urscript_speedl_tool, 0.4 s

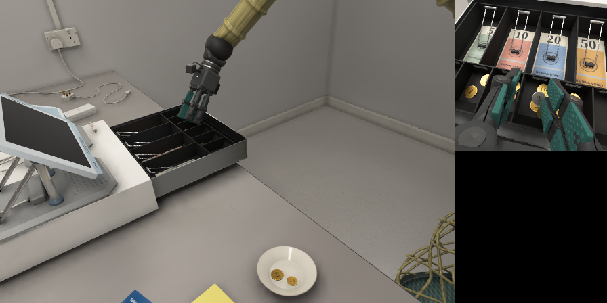R -150 418 893, -45 75 -49, -54 21 81, 40. Camera 527, -4 53 85, 100 8 0

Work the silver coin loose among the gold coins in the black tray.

speedl(in_tool([-0.015, -0.032, 0.054, -0.01, 0.38, 0.00]), a=5)
rq_move(164)
